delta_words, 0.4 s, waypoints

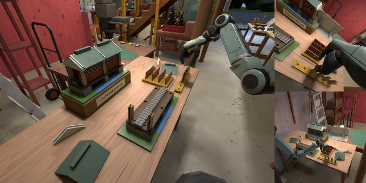R 319 325 763, -1 100 -1, -86 0 50, 15, tips 19 32 149, 21 80 150, 8 52 89, -13 49 79. Base. Camera 508, 1 59 81, 100 -2 0

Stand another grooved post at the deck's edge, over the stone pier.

R right 18 down 38 away 29 tipaway 0t500500500i500500500m500500500r500500500 B500500500
